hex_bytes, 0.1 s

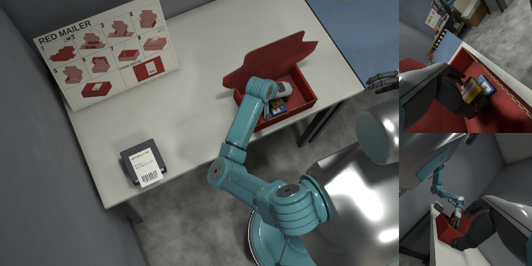R 587 1204 596, -76 64 -11, -64 -77 -10, 68, tips 15 5 124, 21 88 125, 4 88 125. L 270 1294 601, -7 98 16, -91 0 -42, 79, tips 15 -3 124, 21 -105 124, 4 -89 125. Base. Camera 2122, 0 94 34, 100 0 0

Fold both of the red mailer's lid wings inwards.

80080080080080080049B80080080080080080080080080080280280680080080032C8008008007FE82180D800800800800800800
